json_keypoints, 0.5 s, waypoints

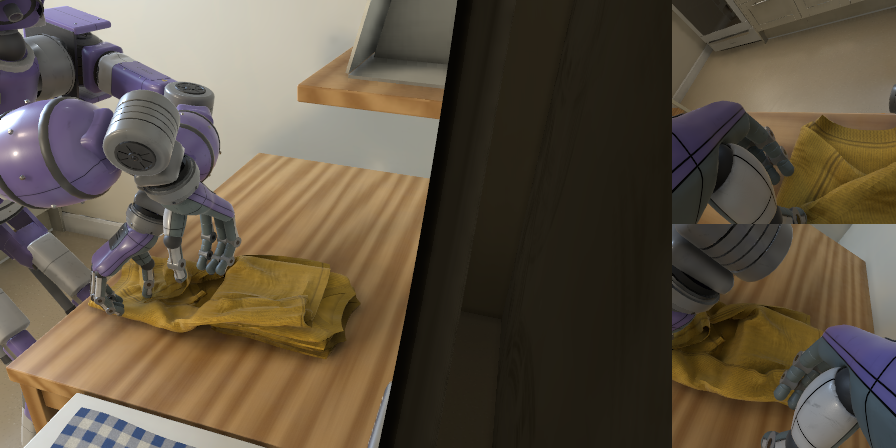R 640 -205 173, -3 -19 -98, 13 97 -20, 30, tips 15 24 124, 21 69 126, 4 69 125, -12 70 122. L 467 -153 36, 9 10 -99, 67 73 13, 31, tips 15 -24 124, 21 -69 125, 4 -70 125, -12 -70 122. Base. Camera 1044 -708 592, -32 81 -49, 92 38 3
{"right": {"points": [643.5, -181.3, 290.6, 637.1, -229.0, 177.8, 643.6, -180.1, 168.0], "thumb": [15.1, 24.0, 123.9], "index": [20.9, 69.4, 125.5], "middle": [3.8, 69.2, 125.3], "ring": [-12.1, 70.0, 121.9]}, "left": {"points": [456.6, -165.3, 154.8, 483.9, -134.9, 39.2, 450.1, -171.9, 32.5], "thumb": [14.9, -23.9, 124.0], "index": [21.0, -69.4, 125.2], "middle": [3.8, -69.7, 125.0], "ring": [-12.1, -69.8, 121.9]}, "base": [0.0, 0.0, 0.000]}

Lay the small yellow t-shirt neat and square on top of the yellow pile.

{"right": {"points": [643.4, -181.3, 290.6, 637.1, -228.9, 177.8, 643.5, -180.0, 168.0], "middle": [4.2, 69.3, 125.1], "ring": [-12.1, 70.1, 121.8]}, "left": {"points": [458.7, -162.6, 195.0, 481.8, -133.1, 78.2, 450.6, -172.5, 73.0], "thumb": [14.9, -24.0, 124.0], "index": [21.1, -69.2, 125.2], "middle": [3.8, -69.8, 125.0], "ring": [-12.1, -70.0, 121.9]}, "base": [0.1, 0.0, 0.000]}
